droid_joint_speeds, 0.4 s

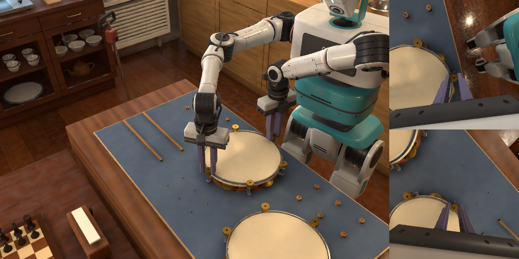R joints 94 11 -100 50 -82 86 -168, 603 -108 75, 0 0 -100, 44 -90 0, 24. L joints 120 -4 -117 104 -63 58 168, 322 -60 75, 0 0 -100, -96 27 0, 23. Torso joints 384. Base. Camera 1224 536 953, -52 -58 -62, -72 69 -5

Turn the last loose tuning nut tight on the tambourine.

[0.00, 0.00, -0.01, 0.00, 0.01, 0.00, 0.40, 0.85, -0.05, 0.03, 0.05, 0.00, -0.07, 0.06, -0.38, 0.85, 0.000, 0.000, 0.000, 0.000]
